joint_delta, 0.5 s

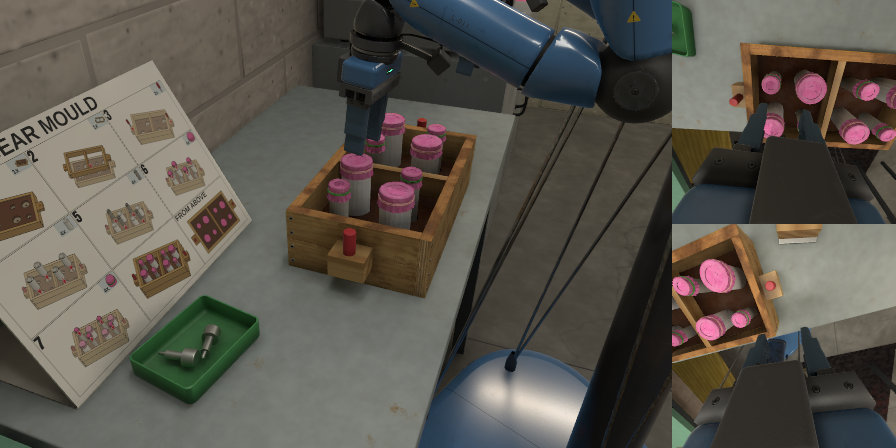R joints -32 -12 130 0 -111 16, 322 -64 225, 11 7 -99, 28 -96 -4, 47. L joints 14 -25 135 -1 -105 1, 286 273 202, 8 4 -100, 26 -96 -2, 47. Torso joints 828. Base. Camera -207 852 555, 57 -60 -55, -73 -69 0

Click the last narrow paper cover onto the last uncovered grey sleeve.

R500499501500500500500 L647613490510456355500 B500500500
